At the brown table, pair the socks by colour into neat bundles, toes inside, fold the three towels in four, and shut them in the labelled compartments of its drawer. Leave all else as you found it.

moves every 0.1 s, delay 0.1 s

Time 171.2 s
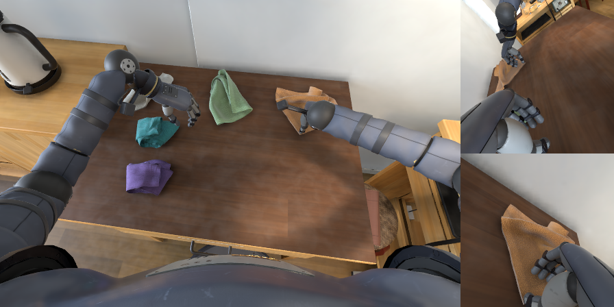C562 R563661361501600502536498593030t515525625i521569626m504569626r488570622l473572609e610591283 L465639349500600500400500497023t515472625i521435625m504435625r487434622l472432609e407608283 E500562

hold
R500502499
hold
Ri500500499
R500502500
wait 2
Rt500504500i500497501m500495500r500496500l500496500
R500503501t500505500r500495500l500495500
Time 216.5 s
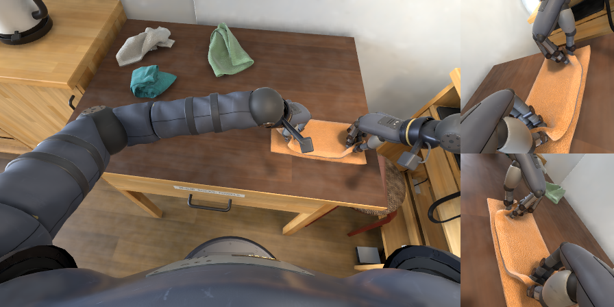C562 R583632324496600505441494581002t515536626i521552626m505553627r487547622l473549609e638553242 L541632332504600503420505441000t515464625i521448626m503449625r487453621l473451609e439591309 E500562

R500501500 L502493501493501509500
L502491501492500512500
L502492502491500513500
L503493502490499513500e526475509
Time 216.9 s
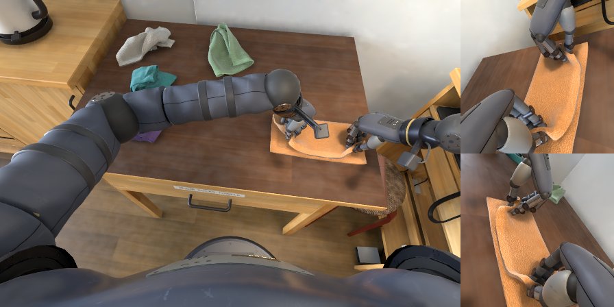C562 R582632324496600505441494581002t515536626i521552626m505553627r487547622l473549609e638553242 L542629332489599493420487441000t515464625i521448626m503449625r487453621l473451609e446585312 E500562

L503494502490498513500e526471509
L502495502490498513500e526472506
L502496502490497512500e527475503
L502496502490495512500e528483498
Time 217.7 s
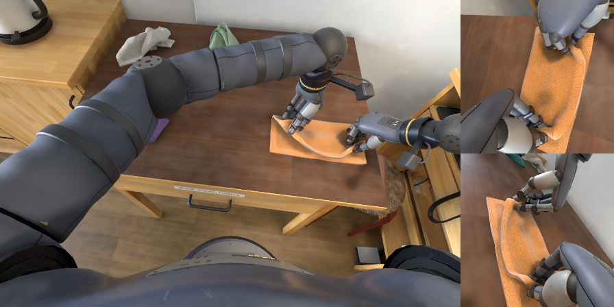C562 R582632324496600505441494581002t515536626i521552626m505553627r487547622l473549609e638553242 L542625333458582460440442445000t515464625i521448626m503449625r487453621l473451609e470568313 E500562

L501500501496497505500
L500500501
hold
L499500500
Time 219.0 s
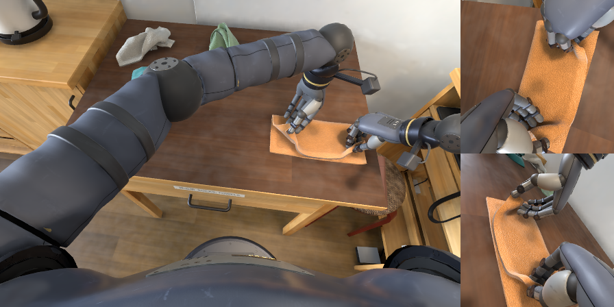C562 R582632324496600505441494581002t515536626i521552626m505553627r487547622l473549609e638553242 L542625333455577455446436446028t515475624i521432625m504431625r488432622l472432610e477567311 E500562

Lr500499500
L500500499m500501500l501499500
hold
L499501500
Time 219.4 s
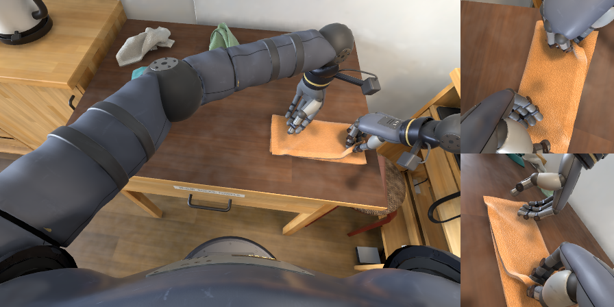C562 R582632324496600505441494581002t515536626i521552626m505553627r487547622l473549609e638553242 L542625333455577455445436446031t515476624i521430625m504430625r488430622l472428609e477567311 E500562

L499501500
L499500499
L499500499
hold
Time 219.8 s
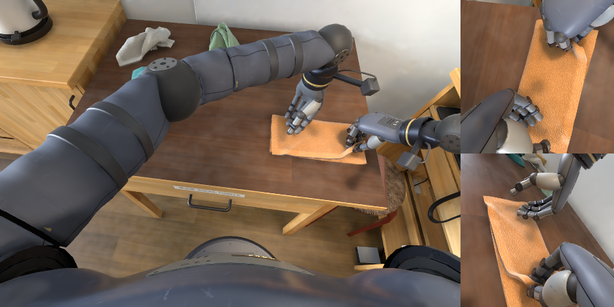C562 R582632324496600505441494581002t515536626i521552626m505553627r487547622l473549609e638553242 L542625332455577455446436446030t515476624i521430625m504431625r488430622l473428609e476567311 E500562

L499501499
hold
L499500500
L499500500
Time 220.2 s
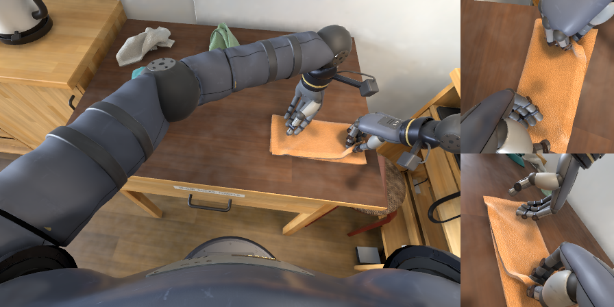C562 R582632324496600505441494581002t515536626i521552626m505553627r487547622l473549609e638553242 L542625332455577455445436446030t515476624i521430625m504431625r488430622l473428609e476567311 E500562

hold
hold
R500500500 L498496500503500497500
R500499500 L494491500506500495500
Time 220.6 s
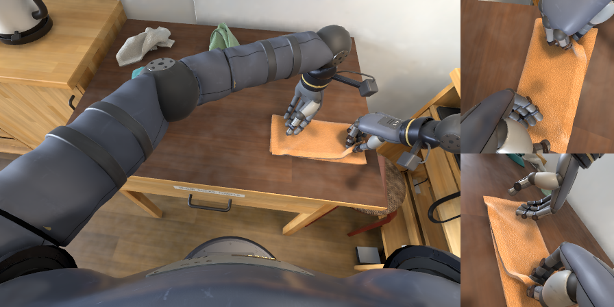C562 R582632324496600505441494581002t515536626i521552626m505553627r487547622l473549609e638553242 L541625332455577455445437445030t515476624i521430625m504431625r488430622l473428609e475567311 E500562

R499498500500500499500 L488485502508499492500
R499497500 L483482503510498489500
R499497500498500498500 L477484506511497489500e449492512
R500496500497500497500 L472487508511496490500e450491509
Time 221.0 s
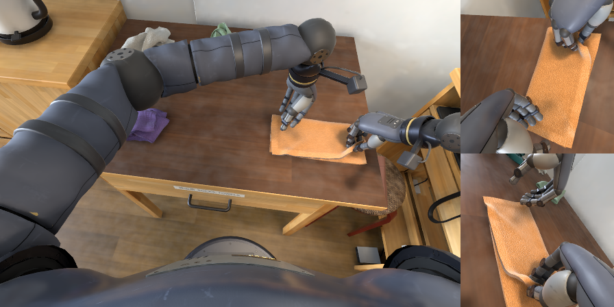C562 R582632324497600504441495581002t515536626i521552626m505553627r487547622l473549609e638552242 L536619334468588466439453436030t515476624i521430625m504431625r488430622l473428609e460567316 E500562

R499496501496499497500 L470489509509496492500e453496504
R499497501494499496500 L469491511507496493500e458498501
R499497502493500495500 L470493513507496494500e461500498
R499497501493501495500 L470494514506496495500e463500496
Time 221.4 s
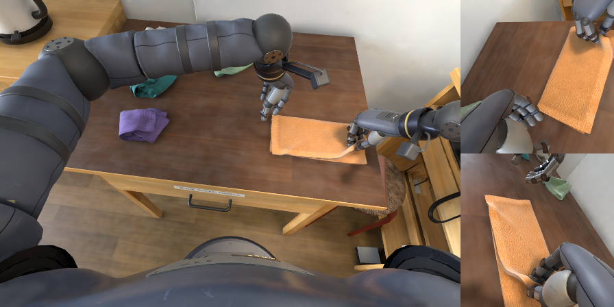C562 R582630324503600497440504580002t515535626i521552626m505553627r487547622l473549609e638555244 L523614339481596478438471427030t515476624i521430625m504431625r488430622l473428609e439564319 E500562

R499497501493500495500 L470495515505497495500
R499497501492500494500 L470496515505496496500
R499497502492500493500 L470497515505496496500
R499497501491500493500i498481491 L471497516505496496500
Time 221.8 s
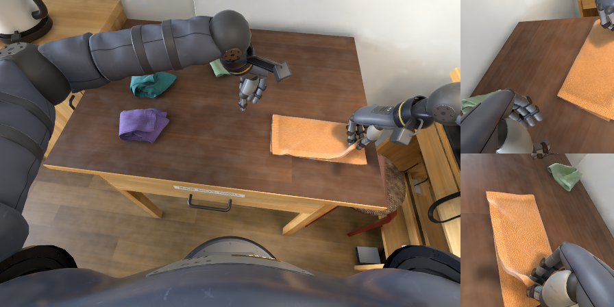C562 R582629324511598485442519579002t515535626i521552626m505553627r487547622l473549609e637560248 L510613346489598485441482421030t515476624i521430625m504431625r488430622l473428609e423564317 E500562

R498497501490500493500 L471498517505495497500
R498497502490500492500 L472498518505495497500
R498497503489500491500 L473498518505495497500
R499498502487500491500 L473498518504494498500
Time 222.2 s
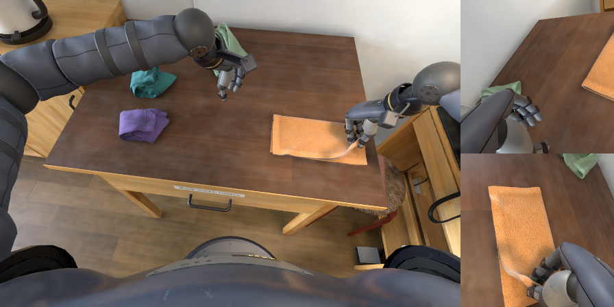C562 R582627325522593471445537575002t515535626i521552626m505552627r487547622l473549609e634566257 L498612354495600493446491416030t515476624i521430625m504431625r488430622l473428609e411565312 E500562

R498498502486500490500 L474498519504494498500
R498498502487500490500 L476499519503495498500e484497492
R498497502488500491500 L480500516503495498500
R498498501489500492500 L484500513502496499500
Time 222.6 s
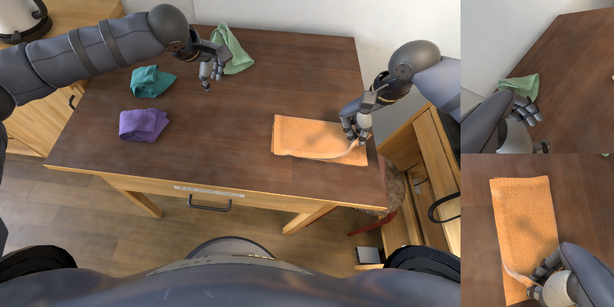C562 R582626325535581453452558565002t515535626i521551626m505552627r487547622l473549609e628573269 L487611362499600498454498411030t515476624i521430625m504431625r488430622l473428609e403565308 E500562

R499499501492500493500 L488500510501497500500
R500499501495500495500 L492499507501498500500
hold
L499500501
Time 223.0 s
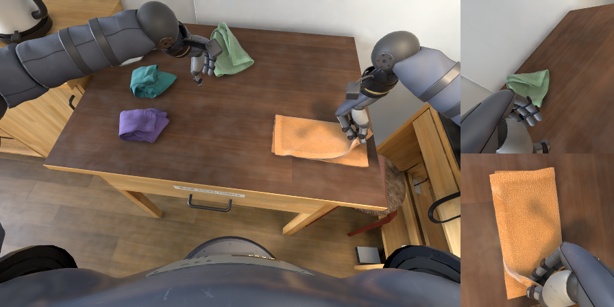C562 R582625325541572444458569558002t515535626i521551625m505552626r487547622l473549609e623575277 L482611366500600500457500410030t515476624i521430625m504431625r488430622l473428609e400565306 E500562

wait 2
Rr500500499
Rt503529488i499490495m499494496r500505500l498505501
R500501499t501507496i500509501m499508499r500512501l498514501
Rt501491499i501517500m499513499r500522502l499521500
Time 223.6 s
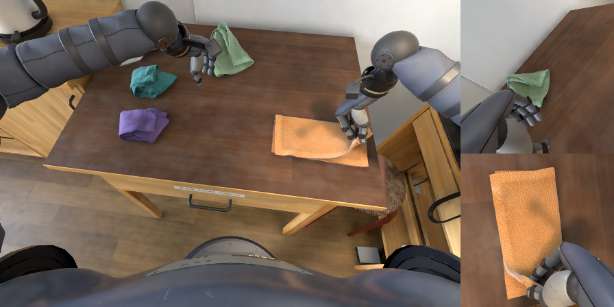C562 R582625325541572445458569558002t514536625i520552625m504553626r487550622l472552610e623575277 L482611367500600500457500410030t515476624i521430625m504431625r488430622l473428609e400565306 E500562

Rt501487499i501516500m500512499r500515499l501515499
Rt500485500i501511499m500511499r500510499l501507499
Rt500494500i500504500m500506500r500503499l501503500
Rt500499500
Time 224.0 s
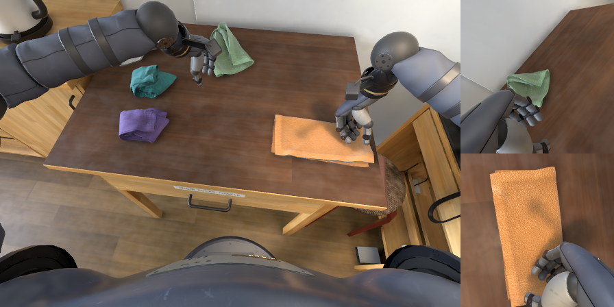C562 R582625325541572445458569558030t515524624i521570625m504568625r487569622l472570609e623575277 L482611367500600500457500410030t515476624i521430625m504431625r488430622l473428609e400565306 E500562

Ri500499500
hold
R501500499m500499500
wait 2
R500500499
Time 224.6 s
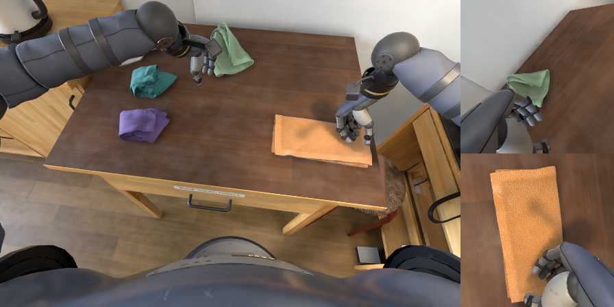C562 R582625325541572445458569558030t515524624i521569625m504569625r487569622l472571610e623575277 L482611367500600500457500410030t515476624i521430625m504431625r488430622l473428609e400565306 E500562

hold
R501501499
hold
R501500499
hold
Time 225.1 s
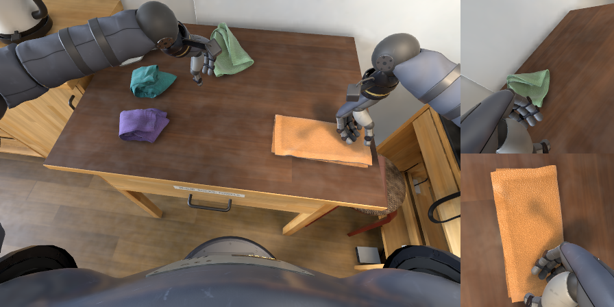C562 R583625324541572445458569558030t515524624i521569625m504569625r487569622l472571610e623575276 L482611367500600500457500410030t515476624i521430625m504431625r488430622l473428609e400565306 E500562

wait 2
R497497500502497502500t500492500i500508500m500508500r500508500l500508500
R493494501504495504500
R489491502507493506500
R485489503509491508500
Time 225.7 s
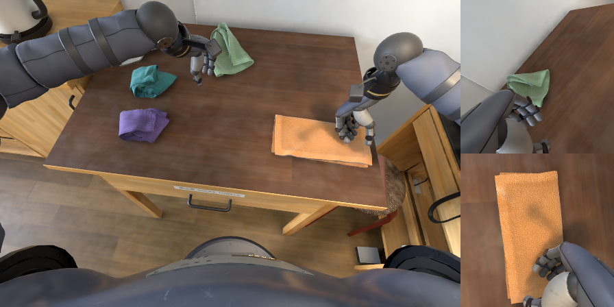C562 R581624324541575448453566559042t515519624i521575625m504575625r487576622l472578610e624575275 L482611367500600500457500410030t515476624i521430625m504431625r488430622l473428609e400565306 E500562

R483490503509489509500
R482492503508489509500
R480496503507489509500
R479498503507489510500
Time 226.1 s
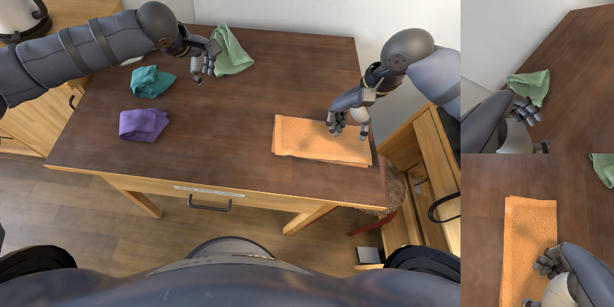C562 R574620327538586466436551558046t515516624i521577625m504577625r487577622l472579610e626574273 L482611367500600500457500410030t515476624i521430625m504431625r488430622l473428609e400565306 E500562

R477500503506488510500
R476500503505488509500
R475501504505488509500
R475502504505488509500
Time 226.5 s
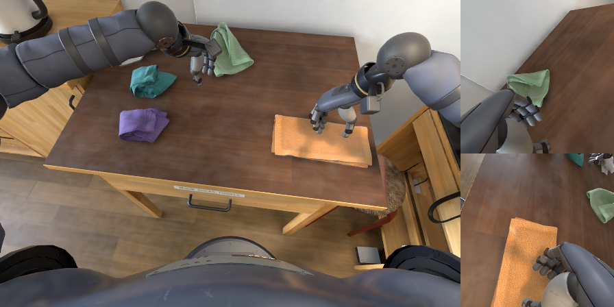C562 R563620329530593480420536549046t515516624i521577625m504577625r487577622l472579610e625576273 L482611367500600500457500410030t515476624i521430625m504431625r488430622l473428609e400565306 E500562

R475502503505488509500
R476503502504488510500
R476504502504488510500
R477504503504488511500e495507503
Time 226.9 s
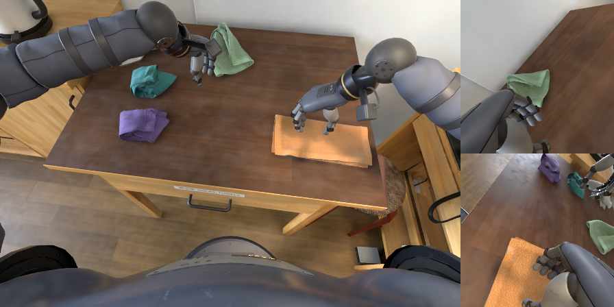C562 R552622331519598492408520534046t515516624i521577625m504577625r487577622l472579610e622580275 L482611367500600500457500410030t515476624i521430625m504431625r488430622l473428609e400565306 E500562

R480507503503489512500
R483511503503490511500
R489515501502493508500
R495517500501496505500
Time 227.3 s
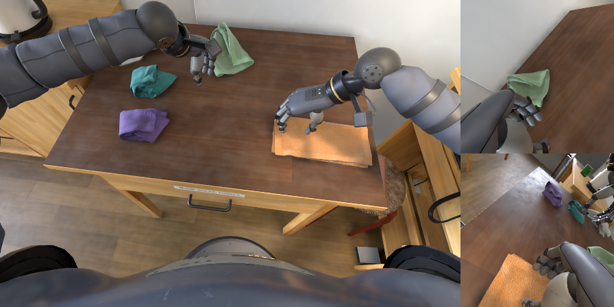C562 R541626332501600499401501517046t515516624i521577625m504577625r487577622l472579610e619585275 L482611367500600500457500410030t515476624i521430625m504431625r488430622l473428609e400565306 E500562

R498515500
R500510500
R500505500
hold
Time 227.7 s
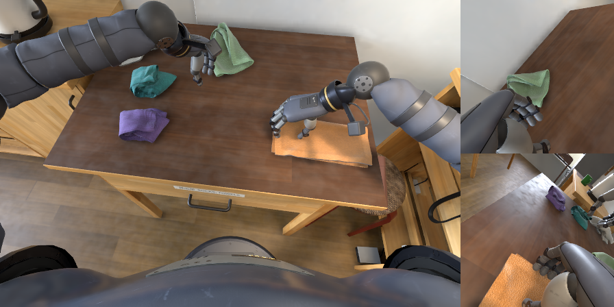C562 R540631332498600500401498515046t515516624i521577625m504577625r487577622l472579610e619587274 L482611367500600500457500410030t515476624i521430625m504431625r488430622l473428609e400565306 E500562

hold
hold
R500501500
R500502500
R500503499
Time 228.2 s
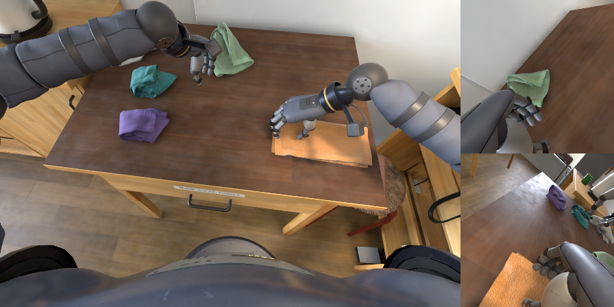C562 R540632333498600500401498515046t515516624i521577625m504577625r487577622l472579610e619587274 L482611367500600500457500410030t515476624i521430625m504431625r488430622l473428609e400565306 E500562

R500504499
R500504500
hold
Rm500501500
hold
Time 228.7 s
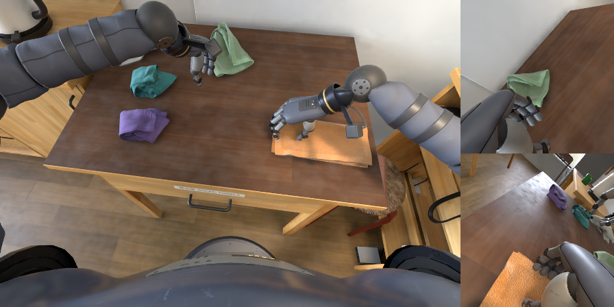C562 R540633333498600500401498515046t515516624i521577625m504577625r487577622l472579610e619587274 L482611367500600500457500410030t515476624i521430625m504431625r488430622l473428609e400565307 E500562

Rt500500501
Rm500501501
hold
R500503500i500501500 L500500500
hold
R501503499t500506500i500495500m500495500r500494500l500496500
hold
R502502500m500495500r500494500
R503502500t500506499i500495500m500495500r500494500l500496500
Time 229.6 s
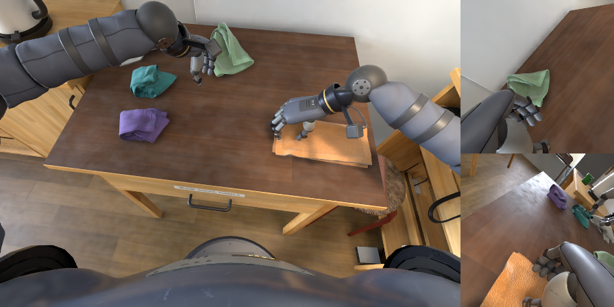C562 R540633332498600500401498515039t515519625i521573625m504573625r487572622l472576610e619587274 L482611367500600500457500410030t515476624i521430625m504431625r488430622l473428609e400565307 E500562

R503503500t500506499i500495500m500495500r500494500l500496500
R503503499t500506500i500495500m500495500r500494499l500496500
R503503499i500495500m500495500r500494499l500495500
R503503500t500505500i500495500m500495500r500494500l501495500
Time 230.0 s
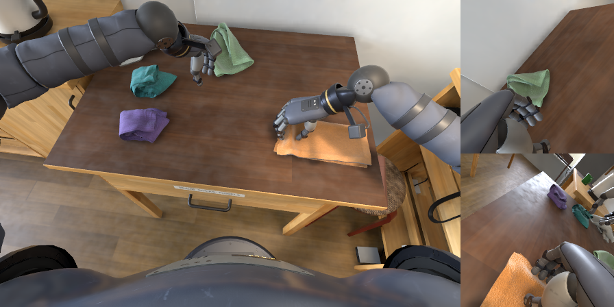C562 R542633332498600500401498515029t514524625i521568625m504567625r487565622l472571610e619587273 L482611367500600500457500410030t515476624i521430625m504431625r488430622l473428609e400565307 E500562

R503503500t501506500i500495500m500495500l501494500
R503503499t500506500i500495500m500495500r500495500l500494500
R503504499t500506500i500495500m500495500r500494500l500494500
Rt500507499i500494500m500495500r500494500l500494500
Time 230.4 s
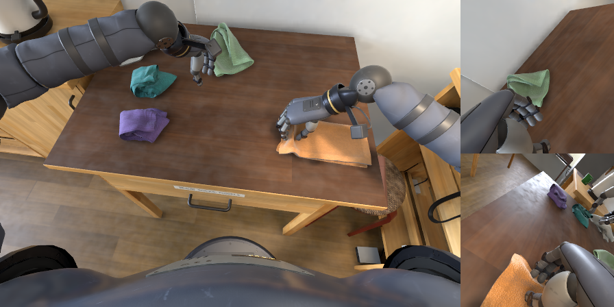C562 R543633332498600500401498515019t515528625i521563626m504561625r487559622l472563610e620586273 L482611367500600500457500410030t515476624i521430625m504431625r488430622l473428609e400565307 E500562

R503504500t500508499i500494500m500495500r501494500l500494500
R503504500t500508499i500493499m500494499r501494500l500494500
R503504499t500502499i500492499m500494499r500494500l500494500
R504504499i500492499m500494499r500495499l500494499
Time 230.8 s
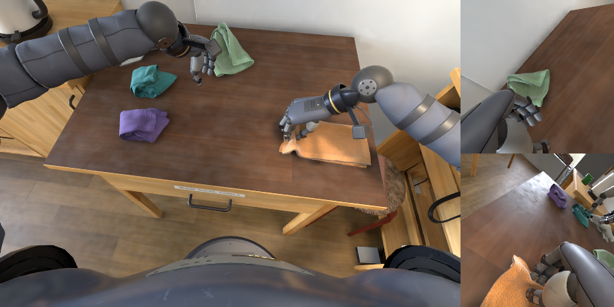C562 R543633332498600500401498515010t515533625i521558626m504557626r488551622l472556610e620586272 L482611367500600500457500410030t515476624i521430625m504431625r488430622l473428609e400565307 E500562

R504504499499500500500i500498499m500494499l500494499
R504504499m500494500
R504504500m501494500r500499500
Rt501509498i500494498m501498498
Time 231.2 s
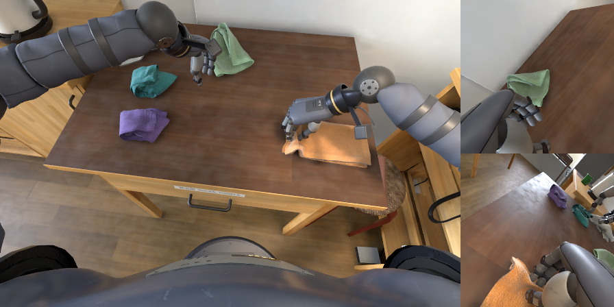C562 R544633332498600500401498515009t515530625i521556626m503553626r488548621l472549609e621586272 L482611367500600500457500410030t515476624i521430625m504431625r488430622l473428609e400565307 E500562

Rt502522493i499487496m501495496
Rt503533487i498482493m501492495
Rt504534485i498481492m501490495
Rt504534484m500490495
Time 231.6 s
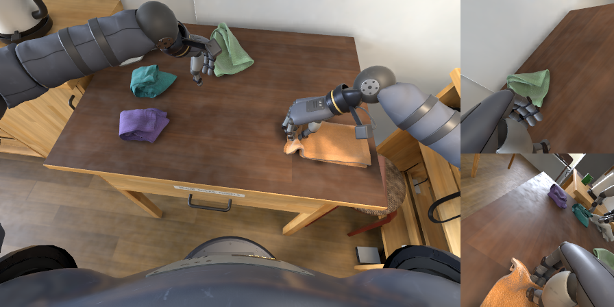C562 R544633332498600500401498515004t514534624i519553625m505553625r487547622l472549609e621586272 L482611367500600500457500410030t515476624i521430625m504431625r488430622l473428609e400565307 E500562

R501504500i501481491m500489495
Rt504534484i499481491
Ri499480491
hold
Rm500488494
Rt504535484m500488495
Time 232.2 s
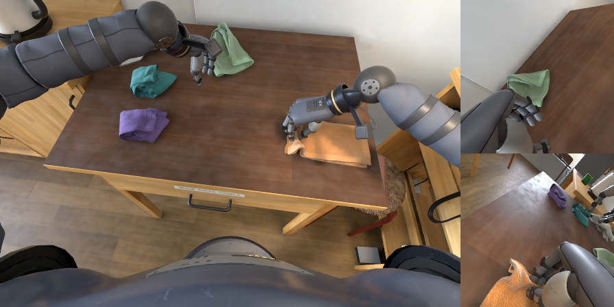C562 R545633332498600500401498515004t515534624i521553626m505553626r487547622l472549609e621586272 L482611367500600500457500410030t515476624i521430625m504431625r488430622l473428609e400565307 E500562

R502502499500500501500
R503499499i498480491
R504495499500500503500m502488494
R506490499500500504500t504536484
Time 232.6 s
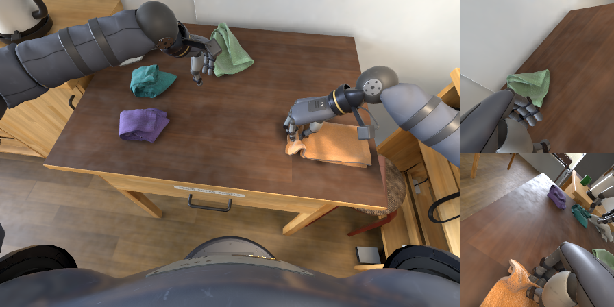C562 R545632332496600500401496515004t515534624i522552626m503552626r487547622l472549609e621586271 L482611367500600500457500410030t515476624i521430625m504431625r488430622l473428609e400565306 E500562

R507487499501500505500i497480491
R508486499501500505500
R509488499501500505500t504536483m499487493
R510489499501501506500i498479490m499486493
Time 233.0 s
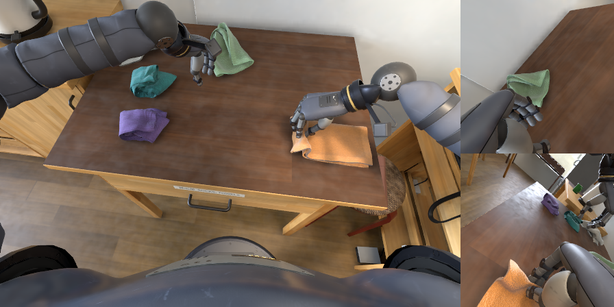C562 R548626331489599501402489515004t516534625i521552626m506553627r487547622l472549609e624583268 L482611367500600500457500410030t515476624i521430625m504431625r488430622l473428609e400565306 E500562

R510490498501500506500
R511490498501500506500t505537483i498478490
R512491499501500506500
R512492498500500506500
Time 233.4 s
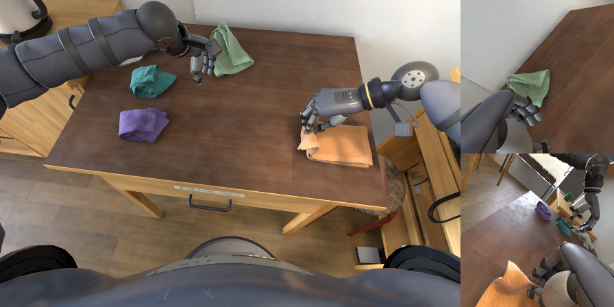C562 R552622331480598503403479515003t515534625i521553626m502552626r487547622l472549609e627580263 L482611367500600500457500410030t515476624i521430625m504431625r488430622l473428609e400565306 E500562

R513493498500500506500
R514494498501500506500i497477489m503486493
R515496498501500507500
R515498498501500507500
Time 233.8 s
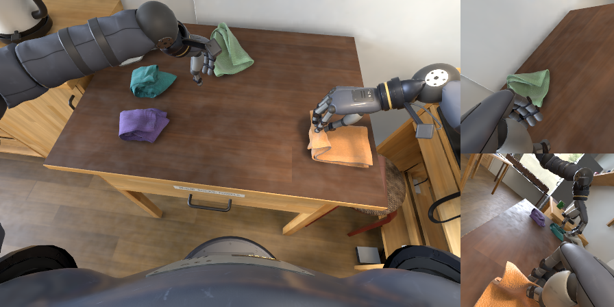C562 R559619330469595505406468514003t516535625i522553626m505553627r487547622l472549609e631577256 L482611367500600500457500410030t515476624i521430625m504431625r488430622l473428609e400565306 E500562

R515500498501500508500
R515503497501500509500
R515505497501500509500
R515505498501500509500
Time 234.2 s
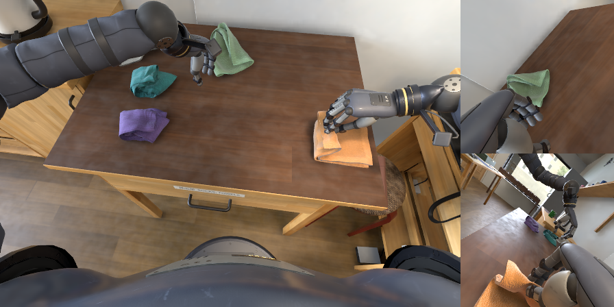C562 R564619329458591506410458514003t516535625i522553627m506553628r487547622l472549609e632577253 L482611367500600500457500410030t515476624i521430625m504431625r488430622l473428609e400565306 E500562

R515506498501500509500
R514508498501500508500
R513508498501500508500e498506497
R512509498501500508500e498506498
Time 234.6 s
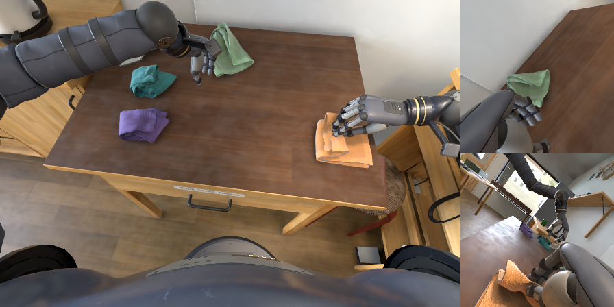C562 R571622328446584508417446513003t516536625i522554627m506554628r487547622l472549609e631579249 L482611367500600500457500410030t515476624i521430625m504431625r488430622l473428609e400565306 E500562

R510510498501500507500
R508509498501500506500
R507507499501500504500
R504505499500500503500
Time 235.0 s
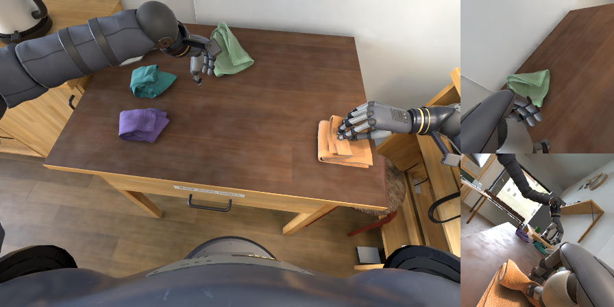C562 R575625327438578509423437512003t516536625i522554627m506554628r487547622l472549609e630582248 L482611367500600500457500410030t515476624i521430625m504431625r488430622l473428609e400565306 E500562

R502503500
hold
R500500500
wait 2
Rt502529487i497481492m499488493r500503500l500503501
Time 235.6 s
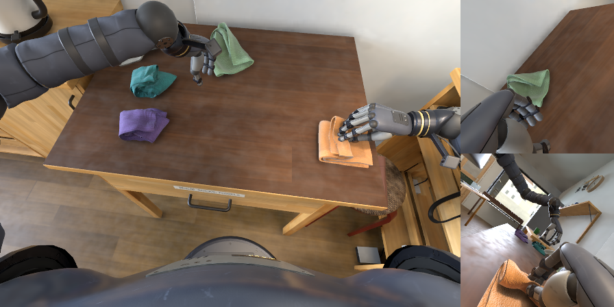C562 R575626327437577509424436512003t516536625i522554627m506554628r487547622l472549609e629584249 L482611367500600500457500410030t515476624i521430625m504431625r488430622l473428609e400565306 E500562

R500499500t500511495i498496497m498501497r500507500l499511502
R500498500t499494499i499510499m499509497r499517500l499518501
Rt499489500i499512499m500511499r500514500l500519500
R500498500t500487501i500513499m500512499r501508499l501511499
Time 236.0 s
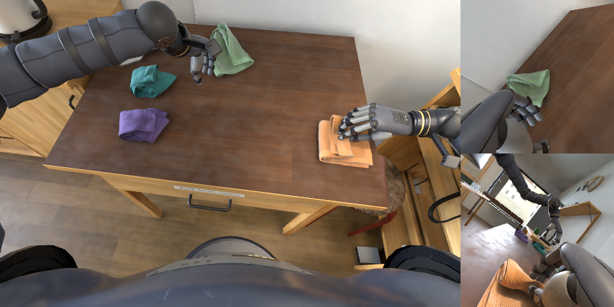C562 R575626327437577509424436512012t515534623i521560626m504561626r487559622l471563610e630583249 L482611367500600500457500410030t515476624i521430625m504431625r488430622l473428609e400565306 E500562

Rt500492501i500507499m500507499r501507500
R500499500t500498500i500502499m500502499
R500498500i500499500
hold
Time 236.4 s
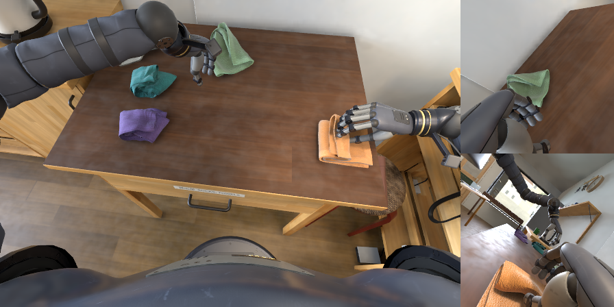C562 R576626327437577509424436512030t515524624i521569625m504569625r488568621l472570609e630583249 L482611367500600500457500410030t515476624i521430625m504431625r488430622l473428609e400565306 E500562

hold
R500499499
hold
hold
R503499500
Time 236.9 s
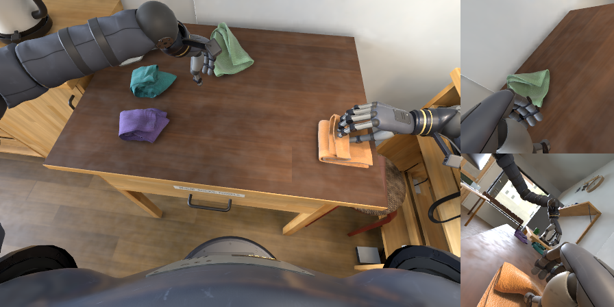C562 R576625327437577509424436512029t515525624i521569625m504569625r488568621l472571609e630583248 L482611367500600500457500410030t515476624i521430625m504431625r488430622l473428609e400565306 E500562

R507498499
R511495498500500498500
R514493498500500497500
R514492498500500496500
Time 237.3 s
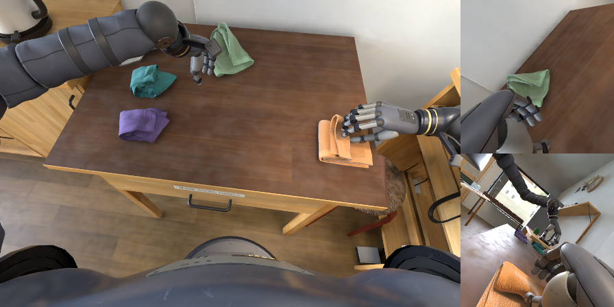C562 R579624327438578509423437512029t515525624i521569625m504569625r488568621l472571609e631581248 L482611367500600500457500410030t515476624i521430625m504431625r488430622l473428609e400565306 E500562

R514491498499500495500
R513490498499499494500
R511488498499499493500
R509486498498500491500
